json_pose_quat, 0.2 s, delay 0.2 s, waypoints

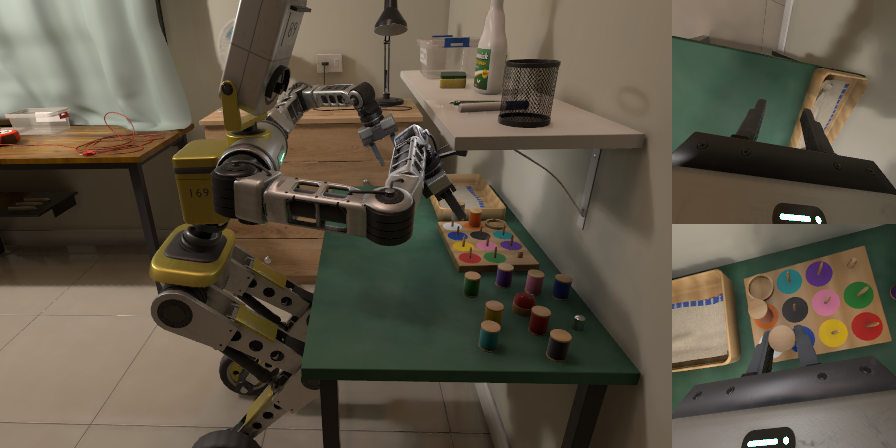R 530 -52 796, 57 -1 -82, -2 -100 0, 29. L 408 294 830, 42 -3 -91, 90 -6 42, 49. Base. Camera 246 -1012 1212, -1 91 -42, 100 0 -3
{"right": {"position": [0.530, -0.052, 0.796], "rotation": [0.002, 0.953, -0.007, 0.301], "gripper": 0.029}, "left": {"position": [0.408, 0.294, 0.830], "rotation": [0.157, 0.713, 0.667, 0.148], "gripper": 0.049}, "base": [0.000, 0.000, 0.000]}

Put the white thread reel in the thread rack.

{"right": {"position": [0.530, -0.022, 0.795], "rotation": [0.001, 0.953, -0.007, 0.302], "gripper": 0.000}, "left": {"position": [0.409, 0.294, 0.830], "rotation": [0.159, 0.712, 0.667, 0.151]}}
